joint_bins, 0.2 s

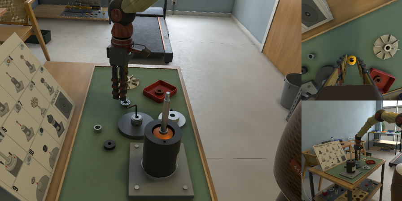R joints 35 44 25 61 0 49 -1, 632 -415 61, 0 0 -100, -56 -83 0, 32. Torso joints 248. Base. Camera 790 339 568, -27 -77 -57, -95 29 6

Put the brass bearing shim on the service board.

128 125 132 133 128 122 128 55 128 128 128 128
